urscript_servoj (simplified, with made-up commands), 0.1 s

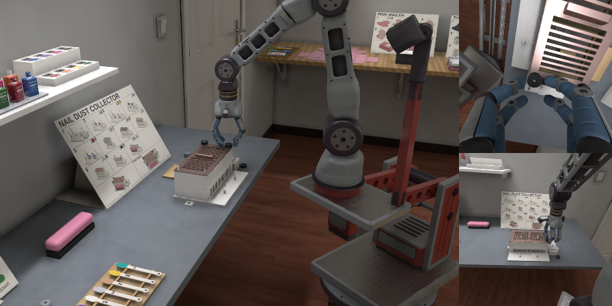R joints 48 4 128 0 48 -6, 570 -277 900, -1 1 -100, 75 -66 -1, 29, tips 18 -22 147, 18 22 146, -18 22 147, -18 -22 146. Torso joints 276. Base. Camera 1489 954 1530, -55 -73 -40, -80 60 0
servoj([0.8296, 0.0780, 2.2348, -0.0010, 0.8362, -0.1119])
rq_move(197)
set_thumb([0.018, -0.022, 0.147])
set_index([0.018, 0.022, 0.146])
set_middle([-0.018, 0.022, 0.147])
set_ring([-0.018, -0.022, 0.146])
set_torso([0.276])
set_base([0.000, 0.000, 0.0000])

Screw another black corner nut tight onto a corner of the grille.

servoj([0.8218, 0.0984, 2.2113, 0.0037, 0.8413, -0.6571])
set_thumb([0.018, -0.023, 0.147])
set_middle([-0.018, 0.021, 0.146])
